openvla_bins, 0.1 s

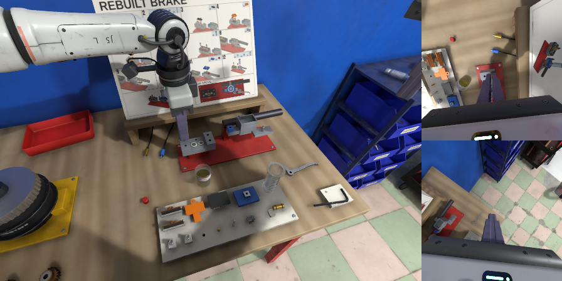R 347 -90 346, 18 51 84, 70 53 -48, 0. L -75 -18 541, 1 67 74, -29 -71 65, 4. Base. Head 0 48. Camera 481, 0 -67 -74

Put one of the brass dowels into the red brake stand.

128 128 128 128 128 128 0 128 129 130 128 128 128 0 128 128 128 128 128
